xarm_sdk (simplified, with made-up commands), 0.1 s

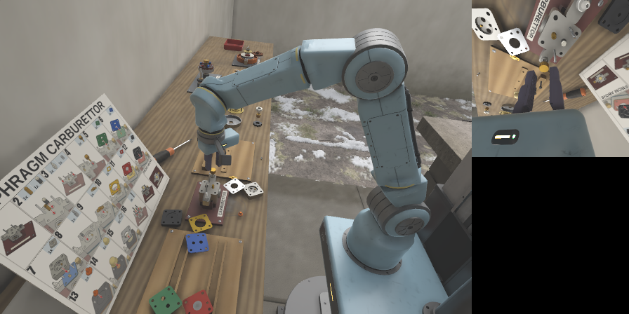R 555 -33 110, 0 0 -100, 71 70 0, 23. Camera 453 536 579, 5 -80 -60, -99 -12 8
arm.set_servo_cartesian([554.9, -33.4, 109.7, -180.0, 0.1, 134.4])
arm.set_gripper_position(266)

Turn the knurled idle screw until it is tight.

arm.set_servo_cartesian([550.4, -31.7, 109.9, -179.9, -0.3, 162.6])
arm.set_gripper_position(260)
